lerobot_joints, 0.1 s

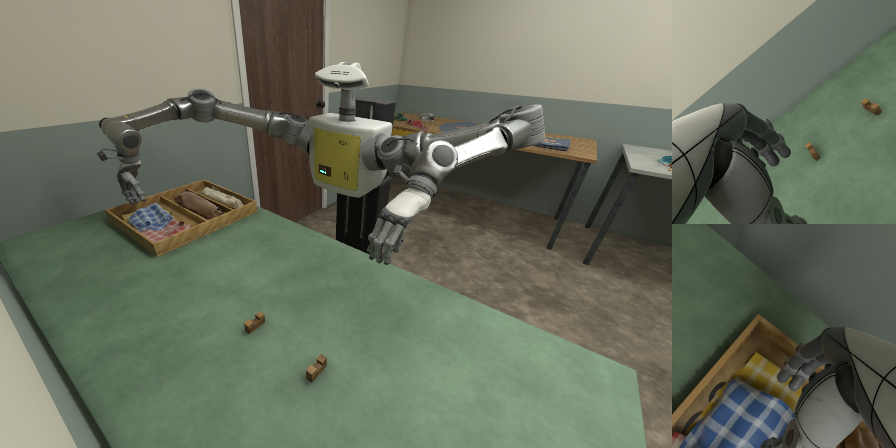R joints 92 75 -102 62 -82 81 -87, 666 -513 913, -1 37 -93, 0 -93 -37, 61, tips 12 12 134, 25 90 135, 7 90 135, -11 90 132. L joints 51 116 -54 134 67 -36 54, 543 442 1024, 20 -2 -98, -97 9 -20, 64, tips 12 -11 134, 25 -91 135, 7 -91 135, -12 -91 131. Torso joints 604. Base. Camera 1074 667 1410, -72 -49 -50, -58 81 3
{"right_j1.pos": 91.8, "right_j2.pos": 74.8, "right_j3.pos": -102.3, "right_j4.pos": 61.5, "right_j5.pos": -81.8, "right_j6.pos": 81.0, "right_j7.pos": -87.4, "right_grip.pos": 59, "right_thumb_x.pos": 12.3, "right_thumb_y.pos": 12.5, "right_thumb_z.pos": 134.4, "right_index_x.pos": 24.9, "right_index_y.pos": 89.6, "right_index_z.pos": 135.2, "right_middle_x.pos": 6.6, "right_middle_y.pos": 89.7, "right_middle_z.pos": 135.3, "right_ring_x.pos": -11.5, "right_ring_y.pos": 90.5, "right_ring_z.pos": 131.7, "left_j1.pos": 51.0, "left_j2.pos": 115.6, "left_j3.pos": -54.3, "left_j4.pos": 134.0, "left_j5.pos": 66.5, "left_j6.pos": -35.7, "left_j7.pos": 53.9, "left_grip.pos": 62, "left_thumb_x.pos": 12.0, "left_thumb_y.pos": -10.6, "left_thumb_z.pos": 134.0, "left_index_x.pos": 25.2, "left_index_y.pos": -91.2, "left_index_z.pos": 135.2, "left_middle_x.pos": 6.8, "left_middle_y.pos": -90.7, "left_middle_z.pos": 135.3, "left_ring_x.pos": -11.6, "left_ring_y.pos": -91.4, "left_ring_z.pos": 131.1, "t1.pos": 604.2, "forward.pos": 0.0, "left.pos": 0.0, "turn_left.pos": 0.0}

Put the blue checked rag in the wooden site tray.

{"right_j1.pos": 91.8, "right_j2.pos": 75.1, "right_j3.pos": -102.3, "right_j4.pos": 62.1, "right_j5.pos": -82.0, "right_j6.pos": 80.7, "right_j7.pos": -87.0, "right_grip.pos": 59, "right_thumb_x.pos": 12.2, "right_thumb_y.pos": 12.8, "right_thumb_z.pos": 134.4, "right_index_x.pos": 24.9, "right_index_y.pos": 89.4, "right_index_z.pos": 135.2, "right_middle_x.pos": 6.6, "right_middle_y.pos": 89.8, "right_middle_z.pos": 135.3, "right_ring_x.pos": -11.4, "right_ring_y.pos": 90.7, "right_ring_z.pos": 131.7, "left_j1.pos": 51.0, "left_j2.pos": 115.6, "left_j3.pos": -54.3, "left_j4.pos": 134.0, "left_j5.pos": 66.5, "left_j6.pos": -35.7, "left_j7.pos": 53.9, "left_grip.pos": 62, "left_thumb_x.pos": 11.8, "left_thumb_y.pos": -10.3, "left_thumb_z.pos": 134.0, "left_index_x.pos": 25.2, "left_index_y.pos": -91.4, "left_index_z.pos": 135.2, "left_middle_x.pos": 6.8, "left_middle_y.pos": -90.3, "left_middle_z.pos": 135.3, "left_ring_x.pos": -11.6, "left_ring_y.pos": -91.0, "left_ring_z.pos": 131.1, "t1.pos": 604.2, "forward.pos": 0.0, "left.pos": 0.0, "turn_left.pos": 0.0}
